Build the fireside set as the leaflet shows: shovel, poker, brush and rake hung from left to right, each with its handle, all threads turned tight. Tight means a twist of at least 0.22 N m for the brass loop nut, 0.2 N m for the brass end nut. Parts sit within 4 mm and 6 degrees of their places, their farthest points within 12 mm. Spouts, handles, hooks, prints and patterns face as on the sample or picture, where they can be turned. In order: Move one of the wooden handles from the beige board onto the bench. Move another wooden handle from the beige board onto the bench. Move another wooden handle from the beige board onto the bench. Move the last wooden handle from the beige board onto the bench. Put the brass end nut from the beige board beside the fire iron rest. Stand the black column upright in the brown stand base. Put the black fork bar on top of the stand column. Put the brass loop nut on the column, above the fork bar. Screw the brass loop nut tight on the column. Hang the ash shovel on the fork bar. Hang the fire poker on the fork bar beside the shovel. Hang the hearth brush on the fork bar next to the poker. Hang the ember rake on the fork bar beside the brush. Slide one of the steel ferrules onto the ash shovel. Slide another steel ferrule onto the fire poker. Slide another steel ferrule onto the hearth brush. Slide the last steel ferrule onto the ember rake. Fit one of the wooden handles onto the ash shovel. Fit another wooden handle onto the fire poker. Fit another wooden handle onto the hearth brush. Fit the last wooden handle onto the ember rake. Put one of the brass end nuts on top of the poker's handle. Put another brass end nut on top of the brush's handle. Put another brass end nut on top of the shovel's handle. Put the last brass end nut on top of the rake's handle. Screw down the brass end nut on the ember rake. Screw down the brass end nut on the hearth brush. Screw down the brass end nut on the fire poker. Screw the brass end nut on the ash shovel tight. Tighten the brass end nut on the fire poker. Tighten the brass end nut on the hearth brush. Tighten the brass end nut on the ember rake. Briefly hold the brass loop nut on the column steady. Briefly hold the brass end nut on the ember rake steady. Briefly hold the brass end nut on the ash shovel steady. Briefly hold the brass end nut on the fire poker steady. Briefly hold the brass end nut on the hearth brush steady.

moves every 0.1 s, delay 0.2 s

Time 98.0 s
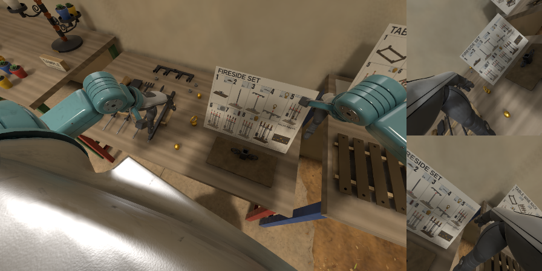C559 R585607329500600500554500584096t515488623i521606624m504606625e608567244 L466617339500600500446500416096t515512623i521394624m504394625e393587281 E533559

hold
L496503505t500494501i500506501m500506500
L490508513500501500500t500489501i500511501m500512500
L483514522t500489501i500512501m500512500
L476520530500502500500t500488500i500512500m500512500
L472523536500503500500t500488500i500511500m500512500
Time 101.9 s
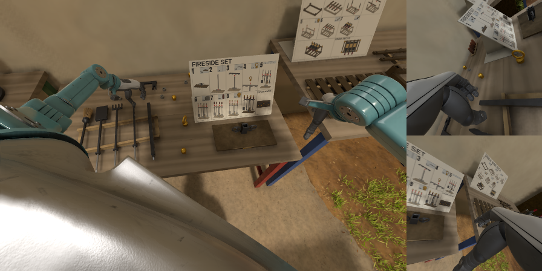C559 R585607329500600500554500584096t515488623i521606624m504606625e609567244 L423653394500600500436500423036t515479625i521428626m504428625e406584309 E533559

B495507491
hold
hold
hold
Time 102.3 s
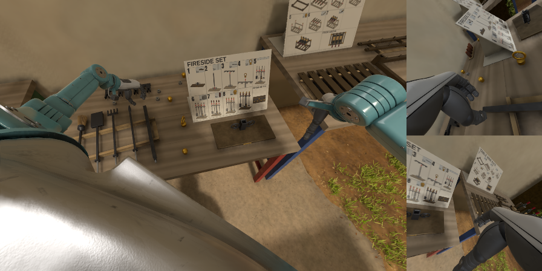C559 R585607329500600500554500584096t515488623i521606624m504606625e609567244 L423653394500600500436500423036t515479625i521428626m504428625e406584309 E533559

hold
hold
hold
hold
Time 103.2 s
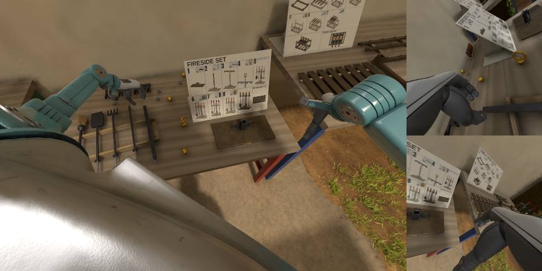C559 R584607329500600500554500584096t515488623i521606624m504606625e606572244 L423653394500600501436500423036t515479625i521428626m504428625e405584309 E533559

Re470530501
Re467528502
Re465525503
Re463522504
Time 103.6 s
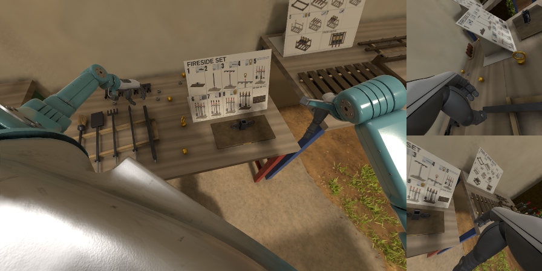C559 R584607329500600500554500584096t515488623i521606624m504606625e595585244 L423653394500600501436500423036t515479625i521428626m504428625e405584309 E533559

Re461519505
Re466513505
hold
hold
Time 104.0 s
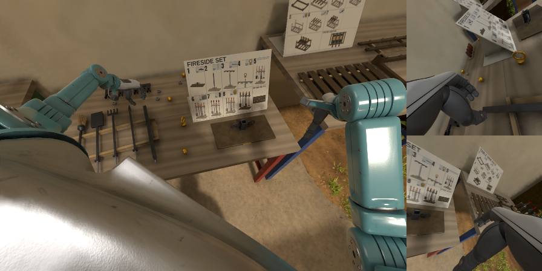C559 R585607329499600500554500584096t515488623i521606624m504606625e579595245 L423653394500600500436500423036t515479625i521428626m504428625e405584309 E533559

hold
R499509495500498502500t500503501i500497501m500497500 L505491503500499501500t500502500i500497500m500497500
R498520488500495506500t500508501i500492501m500491500e512509480 L510481507499498501500
R497532481500492510500t500512501i500489501m500488500e524510467 L515470510499497502500t500502500i500498500m500498500
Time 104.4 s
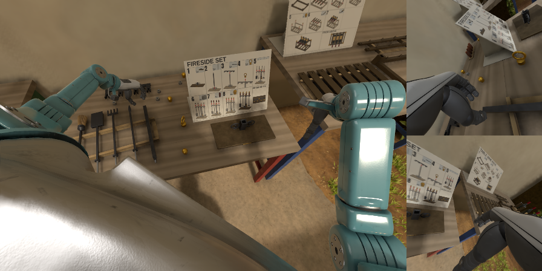C559 R585607329500600500554500584096t515488623i521606624m504606625e575597246 L423653394500600500436500423036t515479625i521428626m504428625e405584309 E533559

R497540476500490512500t500511500i500488500m500488500e529509459 L519462513499496502500
R496545472501490513500t500511500i500489500m500488500e519512455 L522457515498496503500
R496545470501491513500t500512500i500489500m500488500 L523456516498496503500
R497544468502492512500t500508500i500495500m500493500 L523456516498495503500
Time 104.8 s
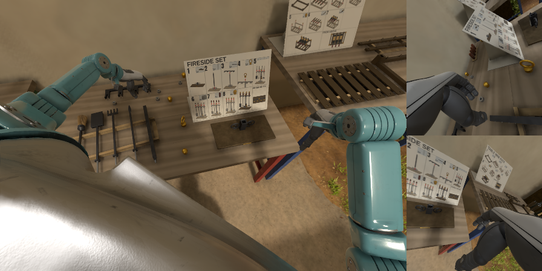C559 R583620321488599499544506589079t515500624i521593626m504594625e583600234 L428641398497600499439498421040t515481625i521425626m504425625e403579312 E533559

R499542465503493511500t500512500i500494500 L522456515499495503500
R501540462504495509500t500501500i500499500m500498500 L522455515499496502500
R502538461504497507500t500503500i500496500m500496500 L523456515498496502500
R502536459505499506500t501512498i500491499m500494499 L522458515498496503500
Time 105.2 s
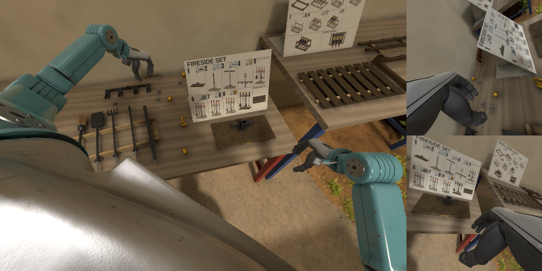C559 R581638308471596499532510594057t515512624i521584626m504584625e584606214 L438623405492600496445493417041t515481625i521425626m504425625e406573319 E533559

R503534457505500505500t500501500i500498500m500498500 L520462514499496503500
R504531454504502503500m500499500 L515470510499497502500
R504529453503502501500i500503500 L510480507499498501500
R504526452503503499500 L505490504
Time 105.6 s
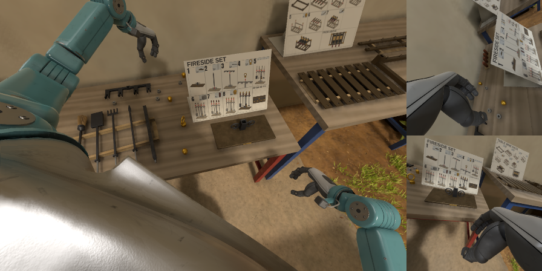C559 R582653290462592505528506596043t516520624i521577625m504579625e583607193 L447605411489599493451489414041t515481625i521425626m504425625e415568328 E533559

R506523451502504498500
R506521450501505497500 L500500500
R506519450501505497500
R505517449500505496500
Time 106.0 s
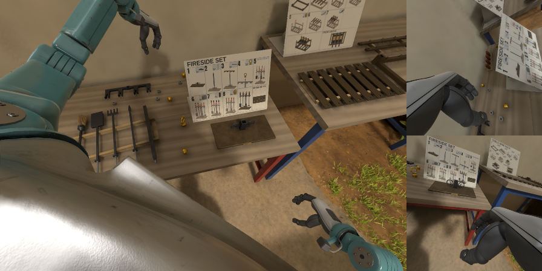C559 R584664270463592511533502594050t515514625i521579625m504579625e580602174 L450599413488599492452487413041t515481625i521425626m504425625e418565331 E533559

R506515448499504495500
R505512448498504495500
R505510447498505494500
R505507447497505493500
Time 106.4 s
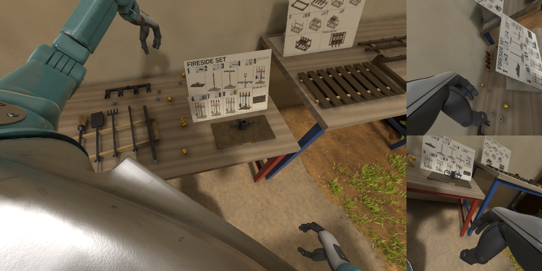C559 R587672249469594514539499592050t515514625i521580625m504579625e577594158 L450599413488599492452488413041t515481625i521425626m504425625e418566331 E533559

R505504447496504493500
R505502447495504493500
R504501447495504492500
R503501447495504492500
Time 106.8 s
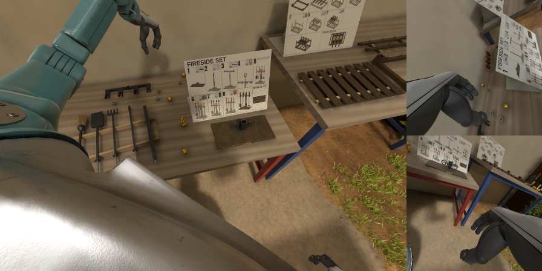C559 R589675226479597512545499589050t515514625i521580625m504579625e572583145 L450599413488599492452488413041t515481625i521425626m504425625e418566331 E533559

R504500447494504492500
R505500449494504492500
R504500453495504493500
R503500463496503494500
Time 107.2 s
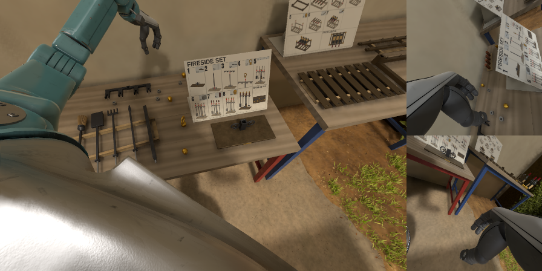C559 R591675203491599506550500586050t515514625i521580625m504579625e564573137 L450599413488599492452488413041t515481625i521425626m504425625e418566331 E533559

R502500475497502496500
R501501488
R500501496
hold
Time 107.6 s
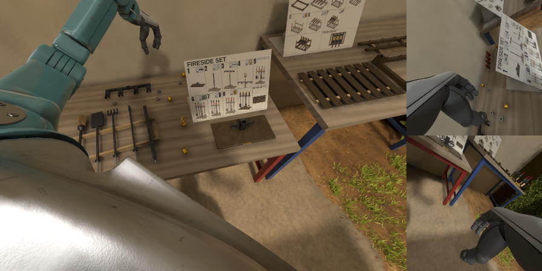C559 R593675187500600500554500584050t515514625i521580625m504579625e558568133 L450599413488599492452488413041t515481625i521425626m504425625e418566331 E533559

hold
hold
hold
R501500501
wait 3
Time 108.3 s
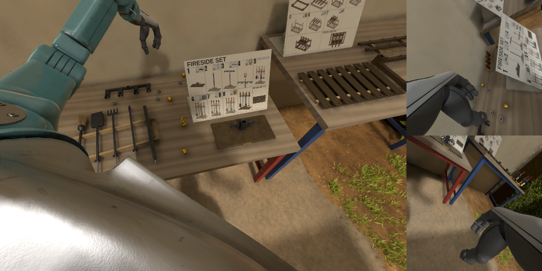C559 R593675186500600500554500584050t515514625i521580625m504579625e558567133 L450599413488599492452488413041t515481625i521425626m504425625e418566331 E533559

B502499500
B509497499
B519493497
B528490495
B537487493
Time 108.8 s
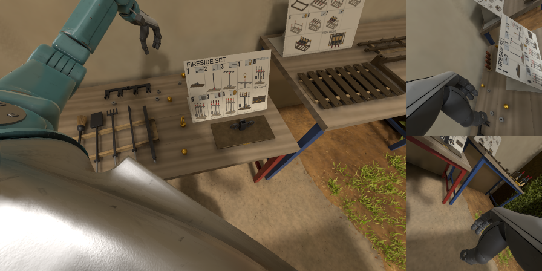C559 R594675186500600500554500584050t515514625i521580625m504579625e559568134 L450599413488599493452488413041t515481625i521425626m504425625e419566332 E533559

B545485492
B551482492
B556480491
B560479490
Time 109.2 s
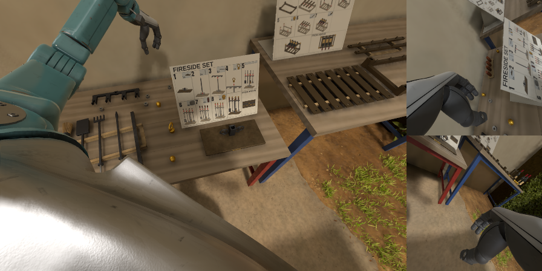C559 R593675186500600500554500584050t515514625i521580625m504579625e559568133 L450599413488599493452488413041t515481625i521425626m504425625e419566332 E533559

B562478489
B563478489
B563478489
B561478489
